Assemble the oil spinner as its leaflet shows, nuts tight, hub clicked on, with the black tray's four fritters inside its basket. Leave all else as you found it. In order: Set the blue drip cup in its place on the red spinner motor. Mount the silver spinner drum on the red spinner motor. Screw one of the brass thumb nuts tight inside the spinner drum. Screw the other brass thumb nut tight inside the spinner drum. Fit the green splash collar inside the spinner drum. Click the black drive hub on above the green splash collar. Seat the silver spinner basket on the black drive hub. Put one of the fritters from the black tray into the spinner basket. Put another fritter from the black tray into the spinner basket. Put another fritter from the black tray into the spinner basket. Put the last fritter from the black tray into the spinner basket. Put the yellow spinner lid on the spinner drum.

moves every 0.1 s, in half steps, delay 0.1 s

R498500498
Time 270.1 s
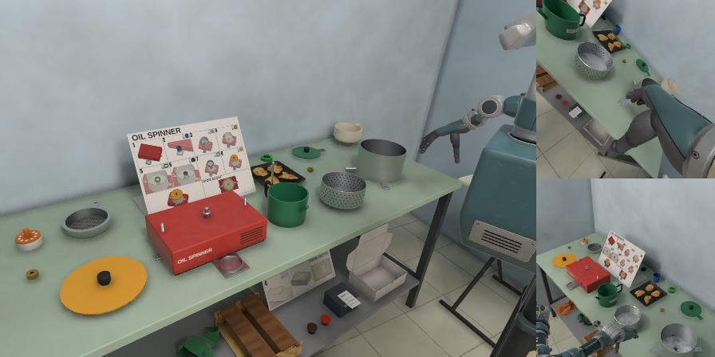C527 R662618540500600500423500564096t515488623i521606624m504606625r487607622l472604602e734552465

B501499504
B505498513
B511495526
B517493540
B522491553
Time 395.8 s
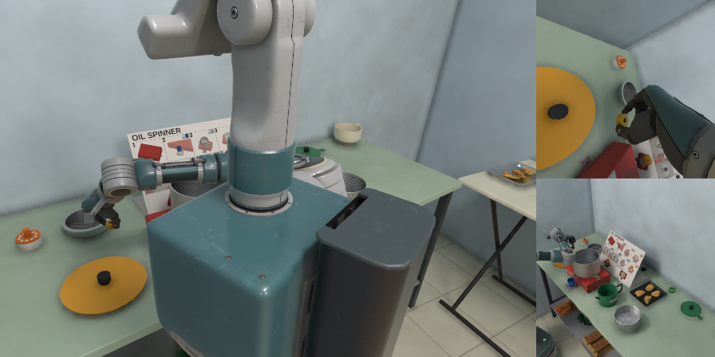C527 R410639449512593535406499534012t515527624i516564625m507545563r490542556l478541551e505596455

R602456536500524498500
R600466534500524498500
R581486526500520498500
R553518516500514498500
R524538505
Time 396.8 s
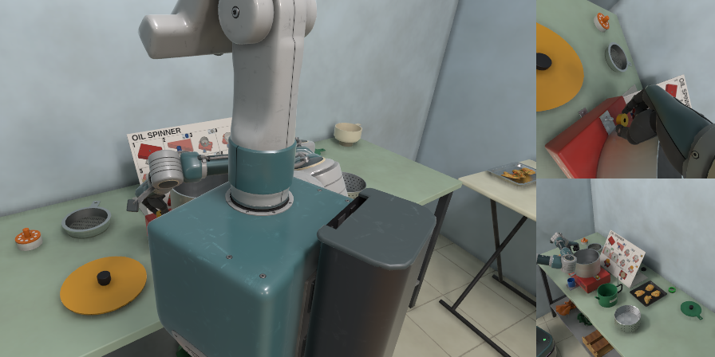C527 R438638459520593531416500554012t515527624i516564625m507545563r490542556l478541551e527593459

hold
R498510500502500500500
R498520502504500500500
R498526502e498506498
R498520500e498500500
R500510498
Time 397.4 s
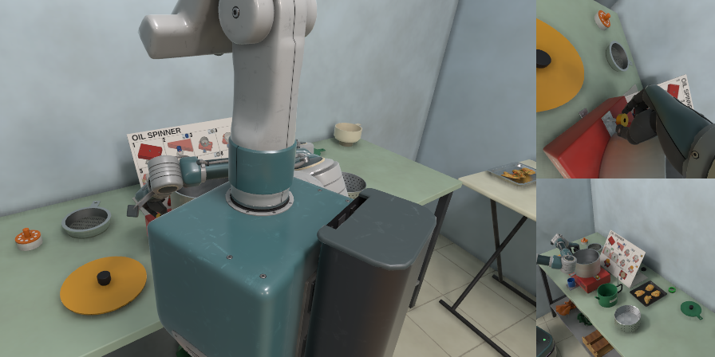C527 R438641460521592533416500554012t515527624i516564625m507545563r490542556l478541551e527594458

hold
R502498498
hold
hold
R500500498
R500504498
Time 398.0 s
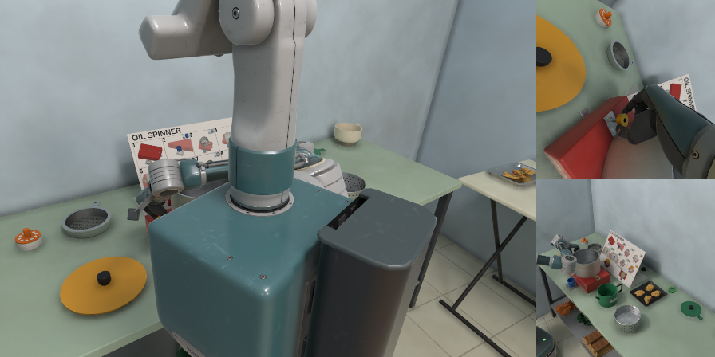C527 R438643460520592533416499554012t515527624i516564625m507545563r490542556l478541551e527594458

R500506496
R500508496
R500510498
R500512498
R500512498
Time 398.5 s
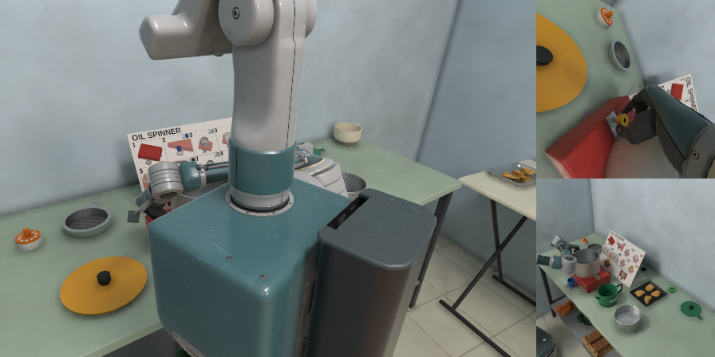C527 R438645460520592533416499554012t515527624i516564625m507545563r490542556l478541551e527595458

R500510496
R500510496
R500510498
R500512498
R500498498t503515496i502487496r500501499l500500499
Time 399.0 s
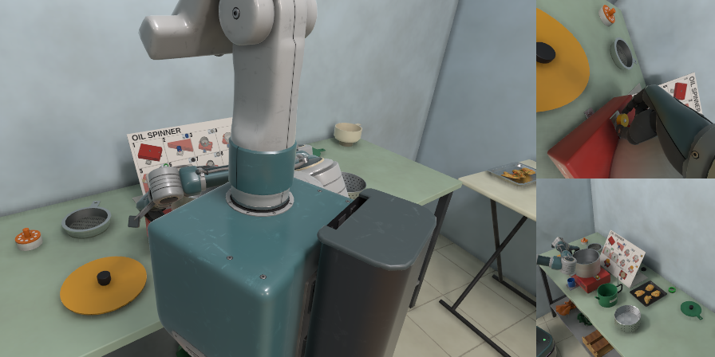C527 R438648460520592533416499554012t515527624i516563625m507545563r490542556l478541551e527596458

hold
R500498498
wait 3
Ri501489497
Rt502511498i501494499m500499503
Rt501496502i500510502m499496517r500500501l500500501
